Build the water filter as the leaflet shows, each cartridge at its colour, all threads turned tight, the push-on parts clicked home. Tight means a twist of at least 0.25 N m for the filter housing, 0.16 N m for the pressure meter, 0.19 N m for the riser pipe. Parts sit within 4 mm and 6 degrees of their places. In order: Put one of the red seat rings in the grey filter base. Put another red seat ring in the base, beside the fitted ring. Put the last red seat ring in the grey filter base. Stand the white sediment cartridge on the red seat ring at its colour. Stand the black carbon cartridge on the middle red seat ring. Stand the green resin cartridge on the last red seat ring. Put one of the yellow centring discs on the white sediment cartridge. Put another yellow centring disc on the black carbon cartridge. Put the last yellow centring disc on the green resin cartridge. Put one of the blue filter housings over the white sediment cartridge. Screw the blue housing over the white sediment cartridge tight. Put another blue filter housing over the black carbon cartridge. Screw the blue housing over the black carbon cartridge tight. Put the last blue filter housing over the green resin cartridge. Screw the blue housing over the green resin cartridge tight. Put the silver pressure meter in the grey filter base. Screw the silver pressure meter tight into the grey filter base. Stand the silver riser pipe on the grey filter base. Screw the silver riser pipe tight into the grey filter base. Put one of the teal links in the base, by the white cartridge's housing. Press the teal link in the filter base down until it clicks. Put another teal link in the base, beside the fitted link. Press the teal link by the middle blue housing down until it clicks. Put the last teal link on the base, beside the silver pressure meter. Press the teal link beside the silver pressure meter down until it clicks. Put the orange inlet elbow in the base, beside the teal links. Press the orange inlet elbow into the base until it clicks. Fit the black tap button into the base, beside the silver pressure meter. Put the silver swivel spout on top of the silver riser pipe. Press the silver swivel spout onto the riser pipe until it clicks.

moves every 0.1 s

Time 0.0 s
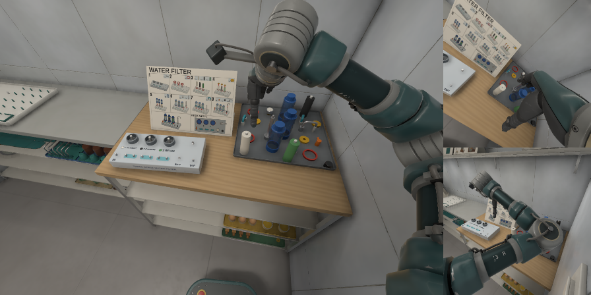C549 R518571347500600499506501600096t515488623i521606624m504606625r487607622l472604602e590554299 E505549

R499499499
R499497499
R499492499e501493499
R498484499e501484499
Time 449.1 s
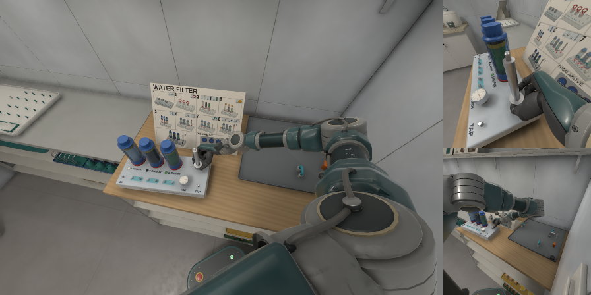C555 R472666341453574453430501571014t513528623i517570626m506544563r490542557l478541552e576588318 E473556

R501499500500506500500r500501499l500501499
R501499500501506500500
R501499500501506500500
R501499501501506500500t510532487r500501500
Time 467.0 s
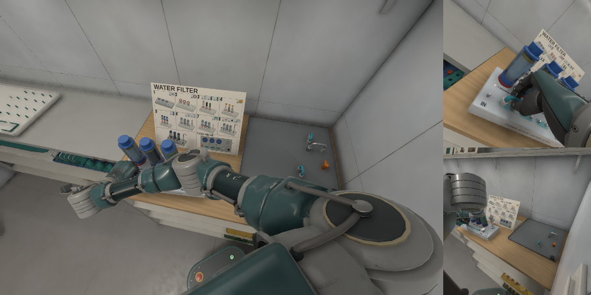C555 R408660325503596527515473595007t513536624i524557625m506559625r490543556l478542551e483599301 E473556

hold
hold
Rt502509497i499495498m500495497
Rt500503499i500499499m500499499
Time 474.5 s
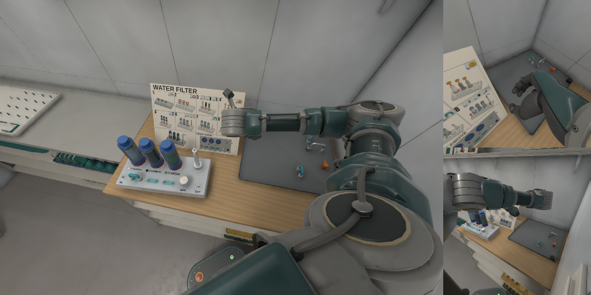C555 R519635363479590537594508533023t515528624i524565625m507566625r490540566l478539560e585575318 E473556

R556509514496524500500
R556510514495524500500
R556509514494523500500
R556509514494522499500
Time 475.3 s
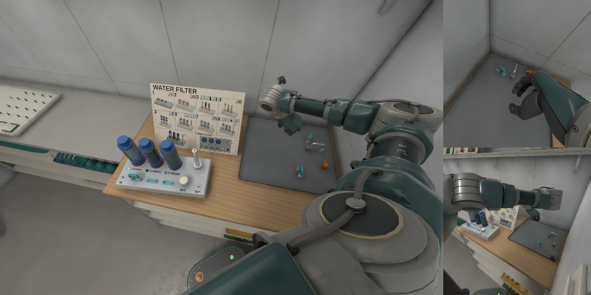C556 R565643376502596529595507471023t515528624i524565625m507566625r490540566l478539560e593570312 E473556

R555511514494513499500
R555513513494509499500
R555515513495505499500
R555518512496502499500
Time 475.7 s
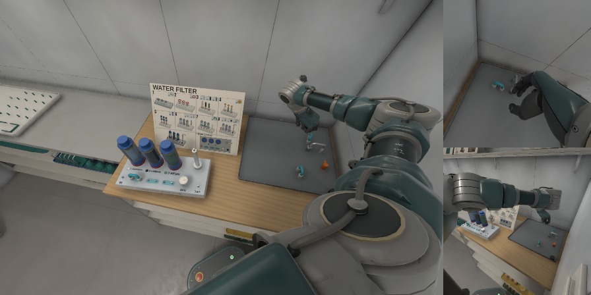C556 R591650382507598519589502454023t515528624i524565625m507566625r490540566l478539560e592571313 E473556

R550521511497500499500
R542524509498499499500
R528525506
R513524502
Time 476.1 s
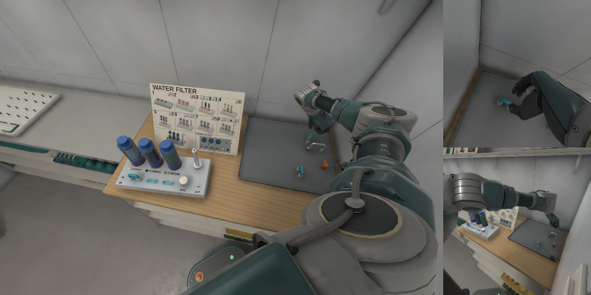C556 R607658387507599515589500454023t515528624i524565625m507566625r490540566l478539560e587576315 E473556

R502517499
R498508498
hold
hold
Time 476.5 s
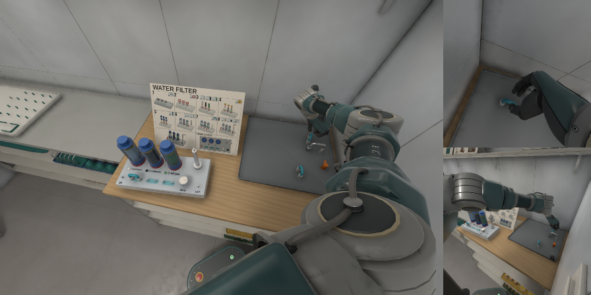C556 R609664387508598515589500454023t515528624i524565625m507566625r490540566l478539560e584579316 E473556

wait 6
R499498498
hold
hold
R499499498
hold
hold
R499503499
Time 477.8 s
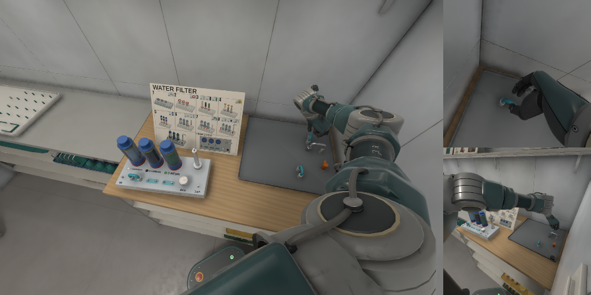C556 R609664387508598516589500454023t515528624i524565625m507566625r490540566l478539560e585579316 E473556

R499508501
R498513501499499500500
R499514499
R499513498
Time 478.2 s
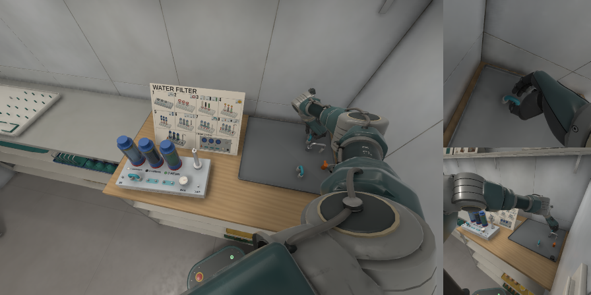C556 R608669388508599515589500455023t515528624i524565625m507566625r490540566l478539560e580583317 E473556

R500510497
R499506498
hold
hold
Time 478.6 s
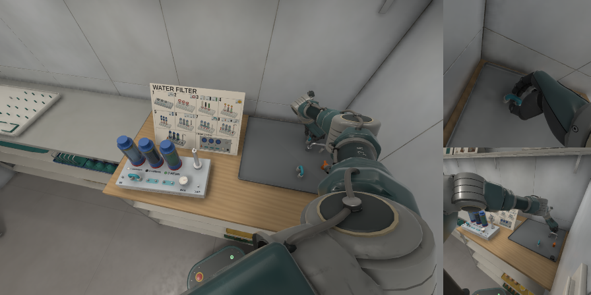C556 R608672388508599515589500455023t515528624i524565625m507566625r490540566l478539560e578585318 E473556

hold
Rt500504500i500495500m500495500
R499498498
Rt500504500i500495500m500495500
Rt500504500i500495500m500495500
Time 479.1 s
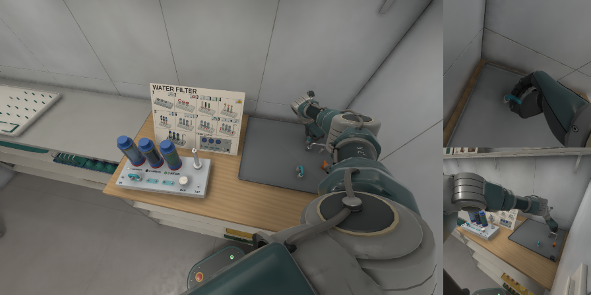C556 R608672388508599515589500455014t515532624i524560625m507561625r490540566l478539560e578585318 E473556

Ri500495500m500495500
Rt500504500i500495500m500494500
Rt500499500i500499500m500494500
Rt500503499i500498499m500498499
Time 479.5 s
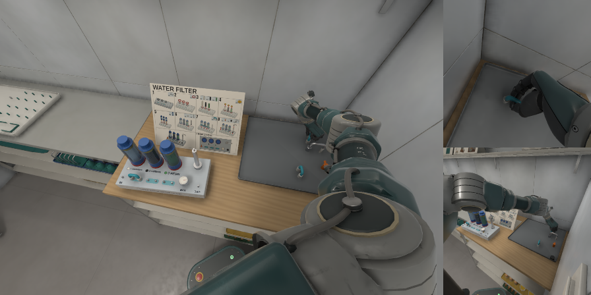C556 R608672388508599515589500455009t515532625i524557626m507555626r490540566l478539560e578585318 E473556

Rt501509497i499496498m499497497r500501498l501500498
R499498498t501516495i499494498m499496497r500500497
R499489498i498494498m499495497l501500497
R499478498i498493498r500500497l501500497
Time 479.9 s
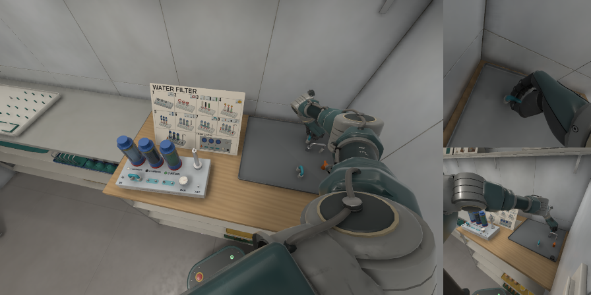C556 R608670388508599515589500455007t515534624i523557625m506556625r491540563l479539557e579584317 E473556

R500462498501500500500m500494497r500500497e520477495
R498451497i499492497l500500498e524471493
R493444496r499500497l500500498e523470492
R485444495
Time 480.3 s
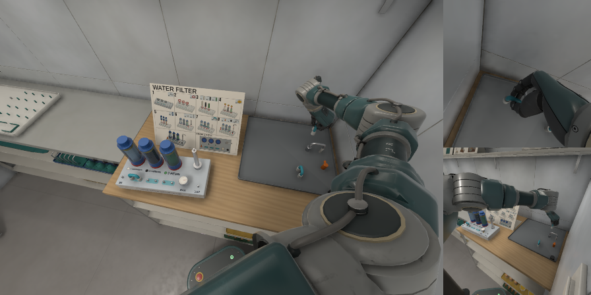C556 R606651387508598516589500455007t515534624i524556625m507556625r490540560l479539554e589573314 E473556

R475447494r500501497l500501498
R465453492501500500500
R456461491501495500500
R452467490501489500500r499501499l500501498
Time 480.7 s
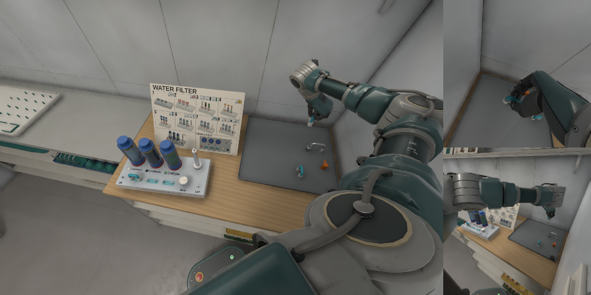C556 R595635385508598517590500457007t515534624i524556625m507556625r491541558l479540553e594566311 E473556

R448473489500485501500
R446477488500483501500
R443482488500480500500r500501499l500501499
R442485488501478500500
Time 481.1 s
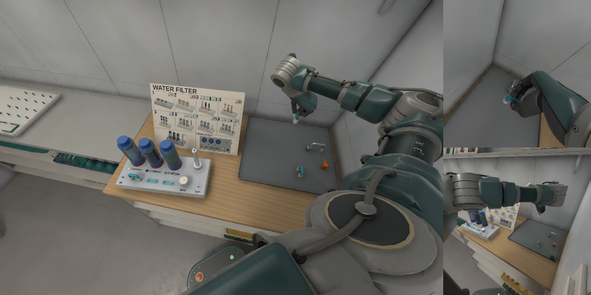C556 R571624380503598519599500484007t515534624i524556625m507556625r490542556l478541551e596564311 E473556

R442489488501477500500e494501506
R442490488500476500500e493499508
R442492488500475500500e491502509
R442493487500474500500
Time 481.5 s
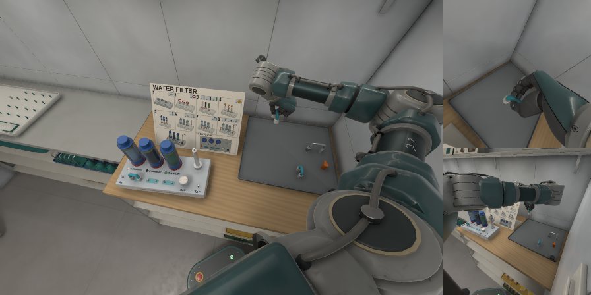C556 R548620375496598520598500517007t515534624i524556625m507556625r490542556l478542551e593564314 E473556

R443495486501474500500
R444495486501474500500
R444495485500474500500
R444495484500473500500e484504512
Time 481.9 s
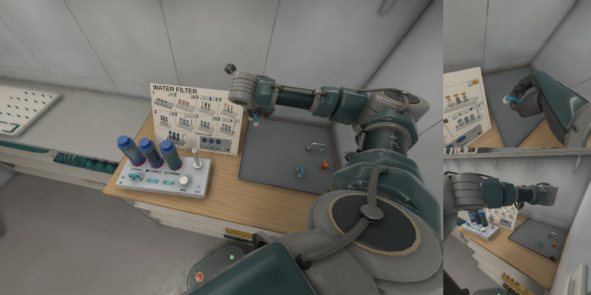C556 R525619370490598518586500551007t515534624i524556625m507556625r490542556l478542551e587568318 E473556

R444495482500473500500
R444494481501473500500
R444495480500474500500
R445494479500475500500e476504514
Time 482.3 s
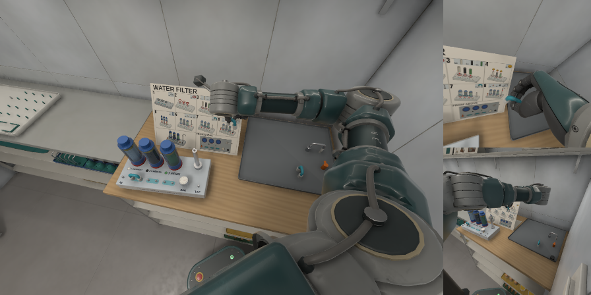C556 R503617362484598513561499579007t515534624i524556625m507556625r490542556l478542551e579570324 E473556

R445494477500476500500
R446494476500476500500
R446495474500478500500
R446495474500479500500t503514496m499495498r500501500e467504513
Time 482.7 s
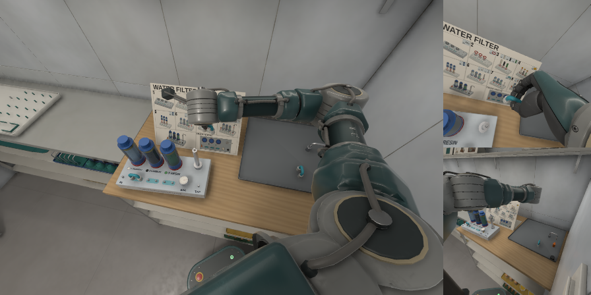C556 R482614352481598508533499594007t515534624i524556625m507556625r490542556l478542551e567572329 E473556

R446495473500481500500e463503513
R447495473500483500500e459504511
R447497472499488499500e453506510
R447498472499493500500e447505508
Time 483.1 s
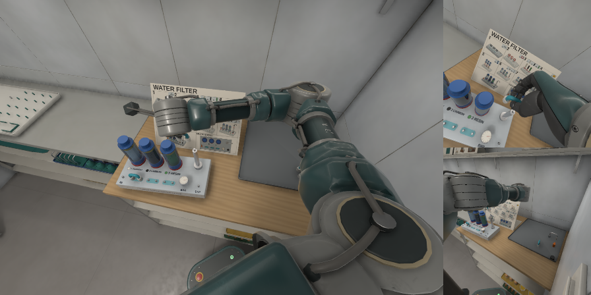C556 R461613341481598503513499599007t515534624i524556625m506556625r490543556l478542551e550574334 E473556

R446499472500497500500
R446502472500498500500
R447504472e439505495
R448508472499500500500e443494495
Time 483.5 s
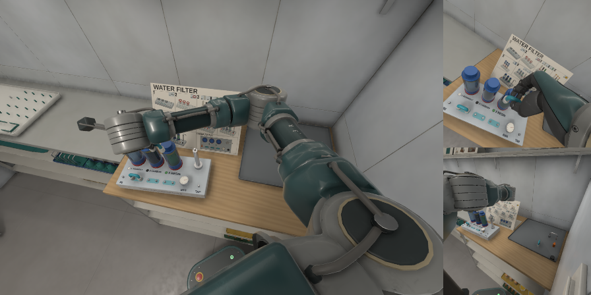C556 R440614330482598502511500599007t515534624i524556625m506556625r490543556l478542551e526577334 E473556

R451513474e447494492
R457521478500500499500e455503488
R472530485e471514487
R485538491e487518489
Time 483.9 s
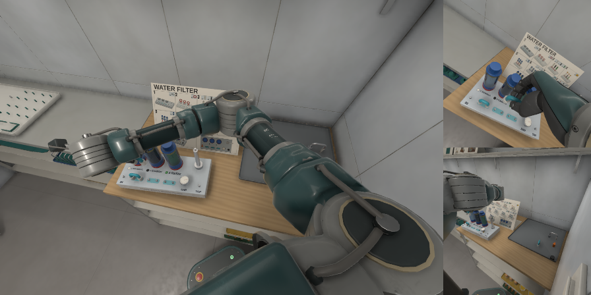C555 R426624323483599502511500599007t515534624i524556625m506556625r490543556l478542551e508577330 E473556

R496547496e498522491
R500553498e501523491
R501554500
R500550499
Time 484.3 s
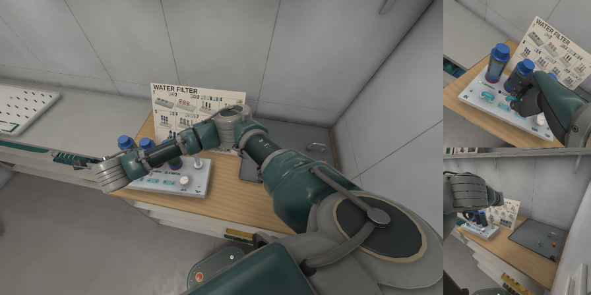C555 R424644322483598502511500599007t515534624i524556625m506556625r490543556l478542551e507586326 E473556

R500540499
R500529498e501518490
R500515499
hold
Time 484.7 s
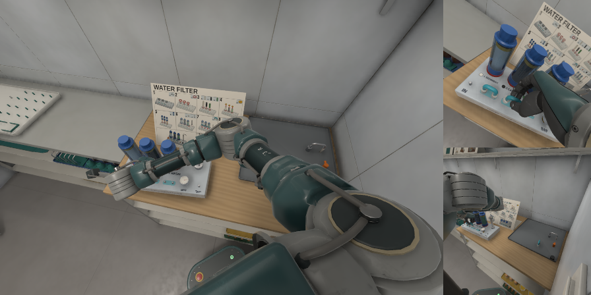C555 R425655322482598502511500599007t515534624i524556625m506556625r490543556l478542551e508594323 E473556

hold
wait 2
R500499498500500499500
R499499498e501509495
Re506523487
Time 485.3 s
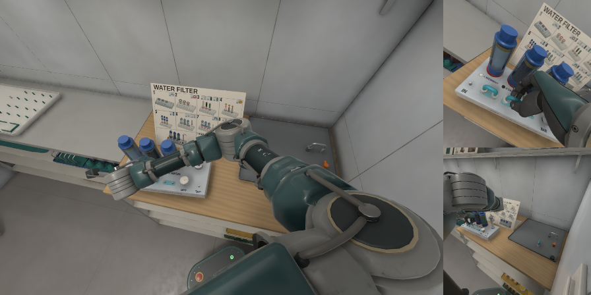C555 R424655322483599502511500599007t515534624i524556625m506556625r490543556l478542551e509594322 E473556

Re510535479
Rt501513495e510538474
R501501498e508537471
Re506534468
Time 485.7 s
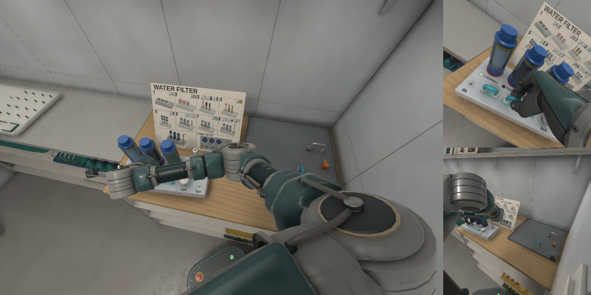C555 R425654322483599501511501599007t515534624i524556625m506556625r490543556l478542551e512608313 E473556

Re503532465
Re501530463
Re498528461
R499500498501500500500e496525459
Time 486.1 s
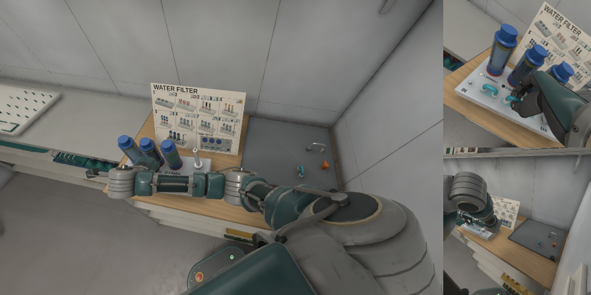C555 R425654322483599501511501599007t515534624i524556625m506556625r490543556l478542551e513621298 E473556

R500500498e494520461
Re496511475
R500500499
hold
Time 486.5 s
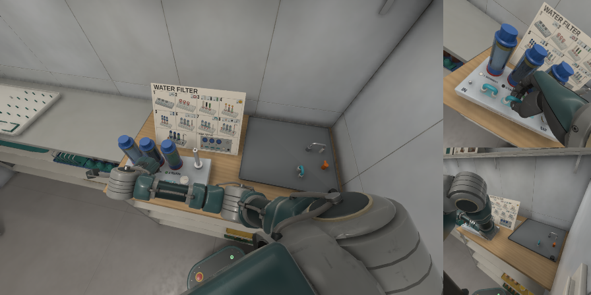C555 R425655323483599502511500599007t515534624i524556625m506556625r490543556l478542551e512626288 E473556

hold
hold
hold
R500500501499501501500
R501501503498502501500
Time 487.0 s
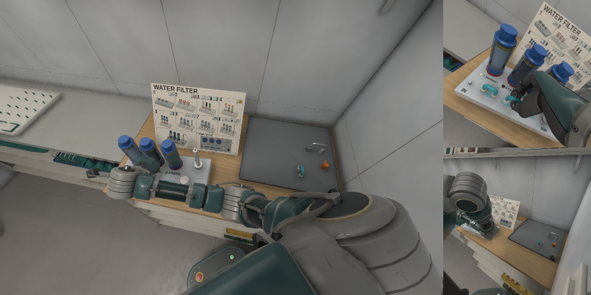C555 R425655323482598501512501599007t515534624i524556625m506556625r490543556l478542551e512626288 E473556

R501502504497502502500
R501502503497502502500
R501503501
R500504500
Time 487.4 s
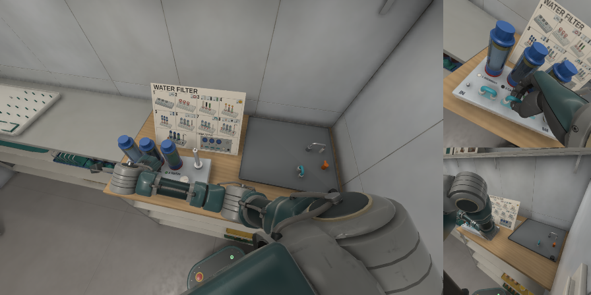C555 R425656324480598498514505599007t515534624i524556625m506556625r490543556l478542551e512626288 E473556

R500505499
R499505499
R500505499
R500505499
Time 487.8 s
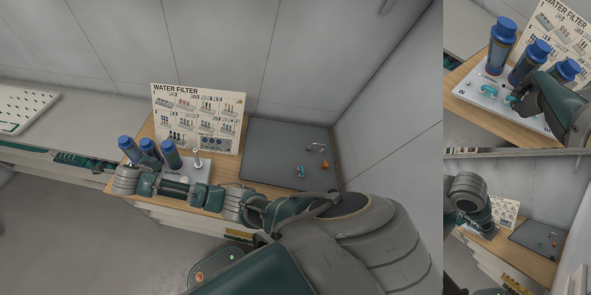C555 R425658324480598498514505599007t515534624i524556625m506556625r490543556l478542551e512626287 E473556

R500505499
R500505498
R500505498
R500505499
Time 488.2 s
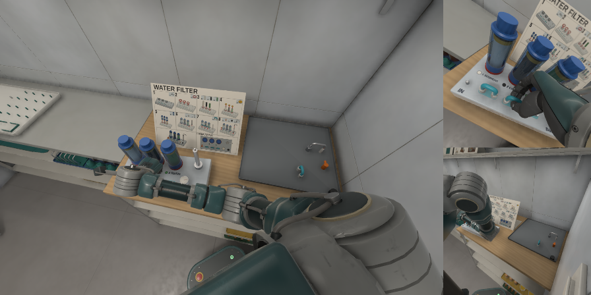C555 R425660324480598498514504599006t515535623i524556625m506556625r490543556l478542551e513627287 E473556

hold
R500499499t503513496i498492497
hold
hold
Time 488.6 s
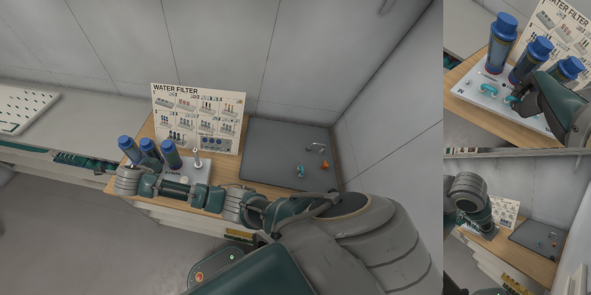C555 R425660324480598498514505599007t515534624i523556625m506556625r490543556l478542551e513627287 E473556

hold
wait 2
Rt501507499i499496499m500497499
Rt499500500i500499500m500499500
R499496498500500497500t500499500i500501500m500501500
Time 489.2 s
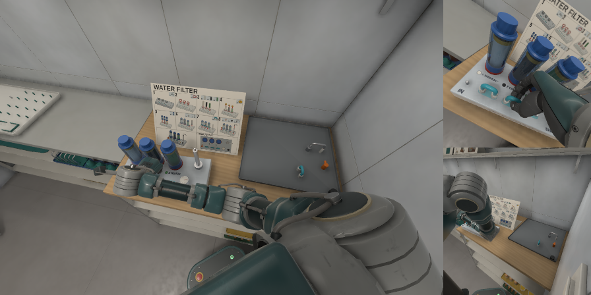C555 R425660324480598498514505599008t515533624i523556626m506556626r490543556l478542551e513627287 E473556

R499492498500500495500t500499500i500502500m500502500
R497489497501500491500t500499500i500503500m500503500e484489511
R498489497502501488500t500498500e481485517
R497491497502501488500e481484517
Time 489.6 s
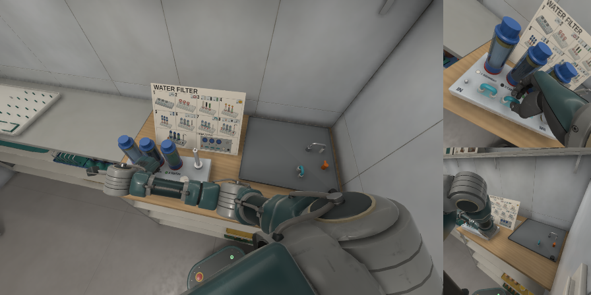C555 R425657324489599499514503599012t514532624i523559625m506559626r490543556l478542551e508623290 E473556

R498494498501500491500t501500500i500503500m500503500r500499502l500498504e486488512
R499497499500500495500r500498506l500499503e493493507
R501499499r500499504l501498506
Rr500499503l501499503
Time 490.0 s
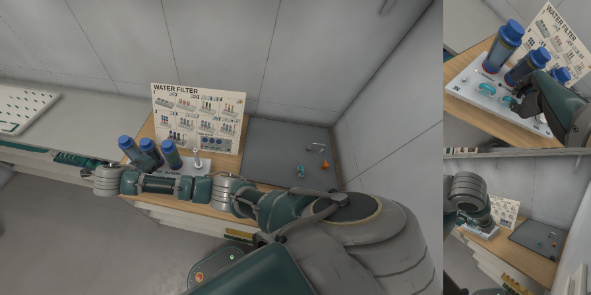C555 R425655323500600500515500599015t515531624i523562625m506562626r490541560l478540554e504620294 E473556

Rr500500502l500500502
Rl500500502
Rr500500502
Rr500500502
R500501499r500500502l501500502
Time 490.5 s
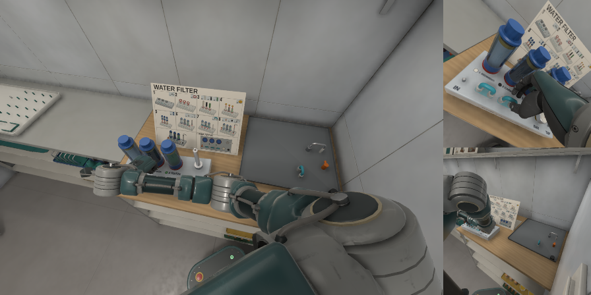C555 R425655323500600500515500599016t515531624i523562626m506562626r490541564l478539558e504620294 E473556

Rr500500502
hold
R500500499r500499501
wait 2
Rt500504501i500495500m500494500
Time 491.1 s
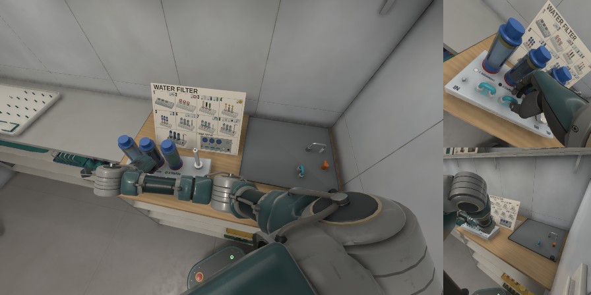C555 R425655323500600500515500599015t515532624i523562626m506562626r490540566l479539559e504620293 E473556

Re500497505
Rt500505500i500494500m500494500
R500499500t500507499i500494499m500494499e501495509
Ri500494500m500494500e501495509
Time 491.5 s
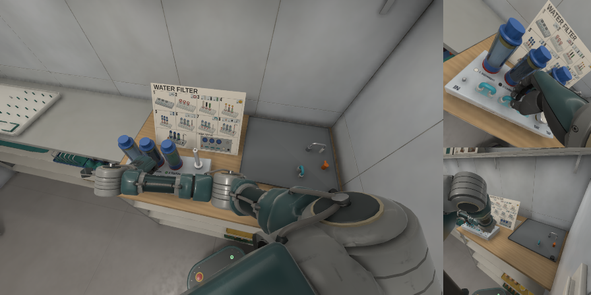C555 R425655323500600500515500599001t515538624i523554625m506554625r490540566l479539559e504619295 E473556

Rt500505500i500495500m500496500
R500501499t500504500m500498500e501495507
R500503498t500505499i500497499m500497499e501495507
R500505499t501512495i499493497m500494496r500501498l500500498e501496506
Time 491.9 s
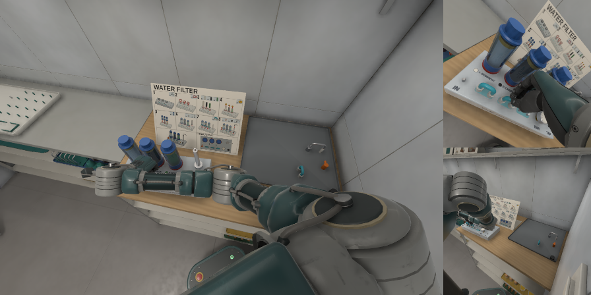C555 R425656324500600501515499599000t515542625i524551626m506550625r490540566l479539559e505617299 E473556

R500507499t501512495r500500497
R500508499t500504499i499498500m500499500r500500497l501500497
R500509497t500503499r500500497
R500511497t500506498i498497499m499497501l500500498
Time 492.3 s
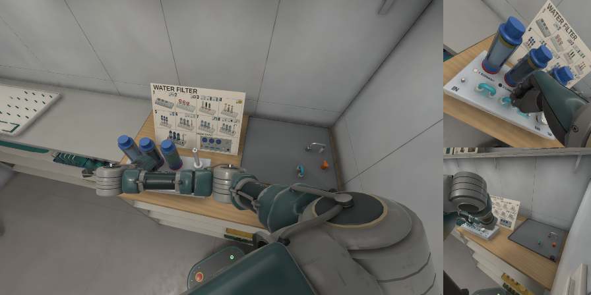C555 R424657324500600501515499599000t515542624i524551626m506548623r490540562l479539556e504617299 E473556

R500513497i499496498l500501498
R500515497m500498501r500501499l500501499
R500517496
R499500499500500500500r500501500
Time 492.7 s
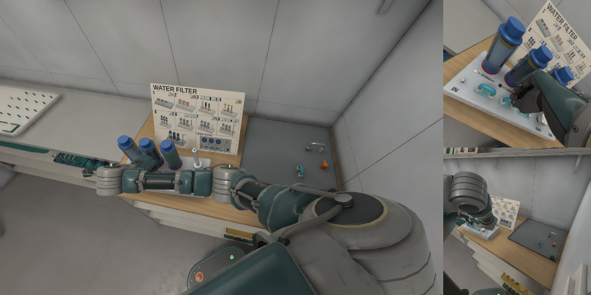C555 R424657325499600501515499599000t515541624i524549625m506548623r490541561l479540555e503617300 E473556

Rl500500501
Rt501508498m500499500
Rm500497499
Rt501507498
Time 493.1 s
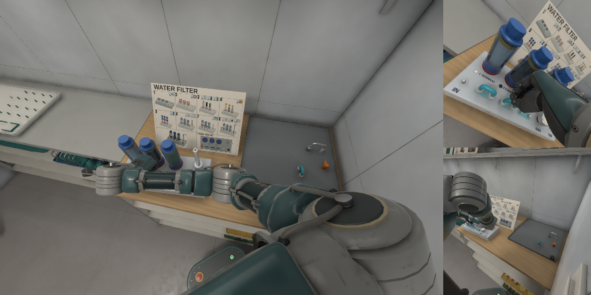C555 R424656325500600501515499599000t516542624i524550625m506549625r490541561l479540556e504617299 E473556

hold
hold
R500499498
R500497498
R500493498
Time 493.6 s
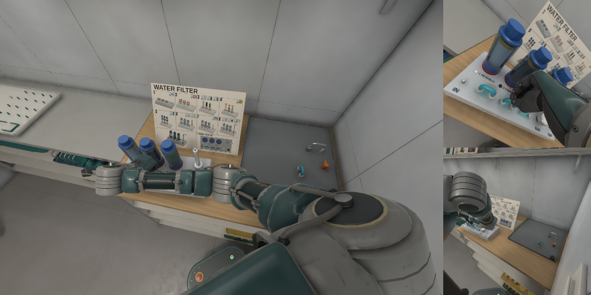C555 R425656324500600501515499599000t516542624i524550625m507549625r490541561l479540556e505617299 E473556

R500491499t500506498i499497499m499499499r500500501l500499500
R500493499t500507498
Rt500506498r499500500l500500499
R500499499t500503499i499498499m500499499
hold
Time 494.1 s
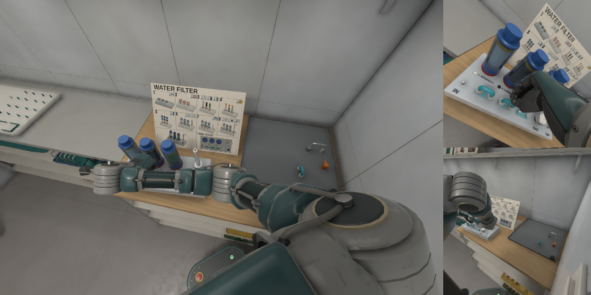C555 R425654324500600501515499599000t515542624i524551625m506549625r490541561l478540555e504617299 E473556

Rl501500500
Rt500504498
R500497499t500502499i500499500m500501500
R501493499t500496500i500505501m500507501r500500502l500500502
R508492497t500489501i501508500m500513501
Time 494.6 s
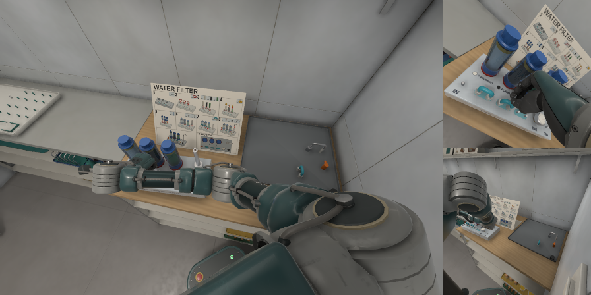C555 R425652324499600501515499599000t515541624i524552626m506551625r490541562l479540556e504616300 E473556

R520495494t500486500i501514500m500514500
R532499490i500511500m500510500r500500502l500500502
R540501488e536510503
R545502487e541509502
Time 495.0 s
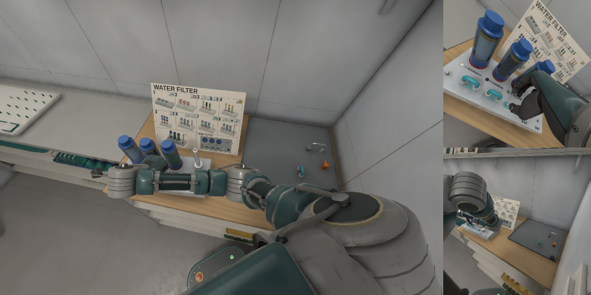C555 R436651322499600501515499599022t515528624i524565626m506565625r490541564l478540558e515620300 E473556

R548503487500501500500r500499501e544509500
R551504486500504500500l501499501e544513490
R553505485501508500500r500499501e541526462
R555505485501512500500e538532438
